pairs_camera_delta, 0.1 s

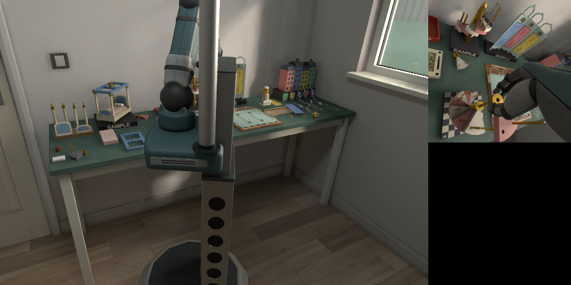R 9 -278 1578, -2 93 37, 24 -36 90, 18, tips 15 30 125, 21 64 125, 4 63 125. Base. Camera 1479, 3 -89 -45

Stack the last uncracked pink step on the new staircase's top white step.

position x=+7 y=+0 z=+6 rotation rx=+0.2 ry=+0.1 rz=-0.2 grip=-15 thumb thumb_x=+0 thumb_y=+17 thumb_z=-5 index index_x=+0 index_y=-7 index_z=-2 middle middle_x=+1 middle_y=-11 middle_z=-5 | base forward=+0 left=+0 turn_left=+0.0
